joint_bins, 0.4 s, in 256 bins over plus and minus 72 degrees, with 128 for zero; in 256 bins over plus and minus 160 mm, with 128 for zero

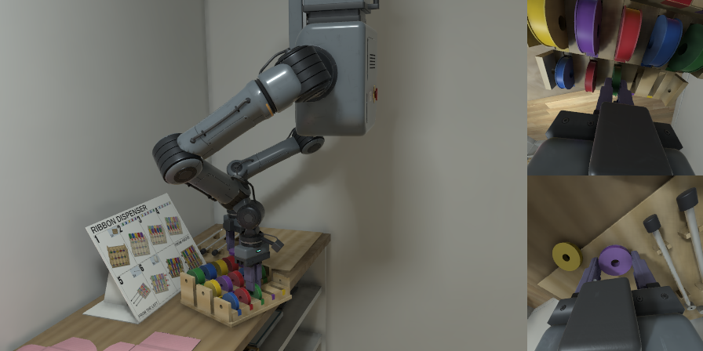R joints 27 41 -55 80 -63 -37 43, 408 -276 46, 2 3 -100, 88 -48 0, 57. L joints 59 19 -119 105 -58 -38 145, 228 77 75, 0 0 -100, -47 -88 0, 14. Torso joints 761. Base. Camera -230 1409 677, 29 -94 -20, -96 -29 -3

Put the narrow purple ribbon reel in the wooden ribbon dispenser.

112 146 138 153 147 148 123 127 128 128 128 128 128 128 128 72 128 128 128 128
